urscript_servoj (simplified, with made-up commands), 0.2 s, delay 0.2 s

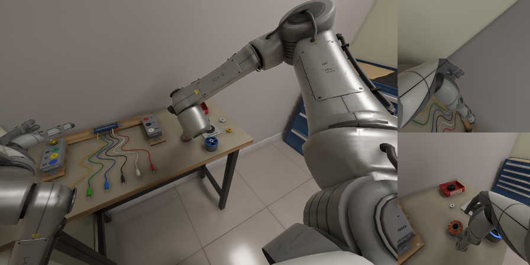R joints 103 60 -110 119 -129 77 -15, 607 -237 60, 45 22 -87, 44 -90 0, 36, tips 13 15 126, 16 87 128, 7 47 80, -11 44 71. L joints 26 22 -26 138 -17 -84 132, 616 171 239, 81 -58 -9, -57 -81 15, 104, tips 9 10 133, 25 -112 135, 7 -113 135, -11 -113 131. Torso joints 623. Base. Head -27 41. Camera 129 -39 509, 67 -34 -66, -45 -89 0
right: servoj([1.7900, 1.0467, -1.9282, 2.0848, -2.2471, 1.3487, -0.2547])
right: rq_move(166)
right: set_thumb([0.013, 0.015, 0.126])
right: set_index([0.016, 0.087, 0.128])
right: set_middle([0.007, 0.047, 0.080])
right: set_ring([-0.011, 0.044, 0.071])
left: servoj([0.4466, 0.3863, -0.4494, 2.4022, -0.2962, -1.4648, 2.3048])
left: rq_move(0)
left: set_thumb([0.009, 0.010, 0.133])
left: set_index([0.025, -0.112, 0.135])
left: set_middle([0.007, -0.113, 0.135])
left: set_ring([-0.011, -0.113, 0.131])
set_torso([0.623])
set_base([0.000, 0.000, 0.0000])
set_head([-0.4707, 0.7190])

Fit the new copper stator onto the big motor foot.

right: servoj([1.7333, 0.9703, -1.9407, 1.9984, -2.2882, 1.3202, -0.2286])
right: set_thumb([0.014, 0.015, 0.126])
right: set_index([0.016, 0.087, 0.127])
left: servoj([0.4484, 0.3864, -0.4490, 2.4037, -0.2953, -1.4675, 2.3042])
set_base([0.000, 0.000, -0.0001])
